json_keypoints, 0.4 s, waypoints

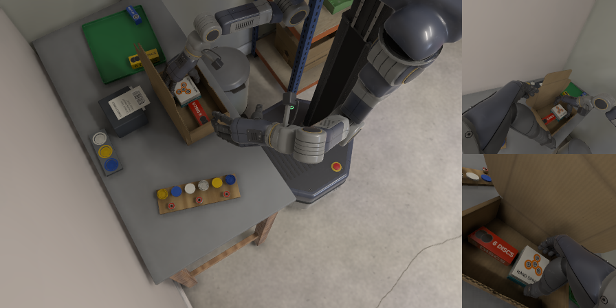R 433 -217 855, 1 1 -100, 100 0 1, 83, tips 16 -2 125, 21 95 126, 4 95 125, -13 96 121, -28 97 106. L 398 60 1096, -21 -75 -62, -95 31 -4, 96, tips 15 12 123, 21 -106 124, 4 -106 125, -13 -107 122, -28 -104 102. Base. Camera 657 458 2026, -18 -31 -93, -85 53 -1
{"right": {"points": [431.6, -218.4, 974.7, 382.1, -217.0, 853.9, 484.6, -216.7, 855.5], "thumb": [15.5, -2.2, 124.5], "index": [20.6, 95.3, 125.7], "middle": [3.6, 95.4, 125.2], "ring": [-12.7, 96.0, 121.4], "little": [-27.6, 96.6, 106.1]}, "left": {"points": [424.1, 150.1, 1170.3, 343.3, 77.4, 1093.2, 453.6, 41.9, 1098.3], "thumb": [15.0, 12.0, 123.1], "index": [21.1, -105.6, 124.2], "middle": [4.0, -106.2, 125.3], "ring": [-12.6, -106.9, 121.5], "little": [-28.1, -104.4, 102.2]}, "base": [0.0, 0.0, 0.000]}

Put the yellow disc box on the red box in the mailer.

{"right": {"points": [419.9, -272.5, 1025.3, 384.6, -277.5, 904.5, 459.0, -262.2, 906.1], "thumb": [15.4, 10.5, 124.5], "index": [20.6, 82.8, 125.6], "middle": [3.6, 81.1, 125.2], "ring": [-12.6, 81.1, 121.4], "little": [-27.6, 83.1, 109.3]}, "left": {"points": [423.9, 150.6, 1170.4, 343.3, 77.8, 1093.2, 453.6, 42.4, 1098.4]}}
